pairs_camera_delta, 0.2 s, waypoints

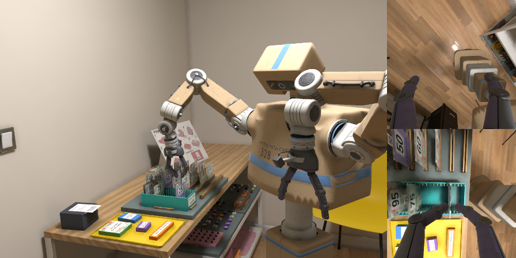R -64 205 1627, 20 93 31, 91 -6 -40, 11, tips 0 -14 145, 0 14 146. L 277 190 923, 5 98 18, -49 -13 86, 126, tips 0 75 146, 0 -74 147. Base. Camera 659, -5 -98 -18

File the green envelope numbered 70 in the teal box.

R: position x=+38 y=-18 z=+89 rotation rx=+0.3 ry=+0.0 rz=-0.2 grip=+3 thumb thumb_x=+0 thumb_y=-2 thumb_z=+0 index index_x=+0 index_y=+1 index_z=+0 | L: position x=+0 y=+0 z=+0 rotation rx=-0.1 ry=+0.0 rz=+0.1 | base forward=+0 left=+0 turn_left=+0.0
